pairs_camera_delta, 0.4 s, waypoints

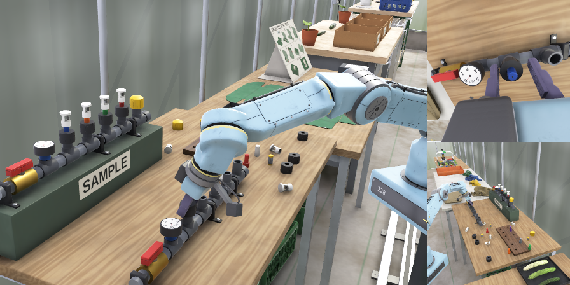R -60 133 956, -41 77 49, 42 -32 85, 46. Base. Camera 571, 5 -93 -37

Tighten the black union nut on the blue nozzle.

position x=+13 y=+1 z=-2 rotation rx=+1.8 ry=-36.1 rz=-16.9 | base forward=+0 left=+0 turn_left=+0.0
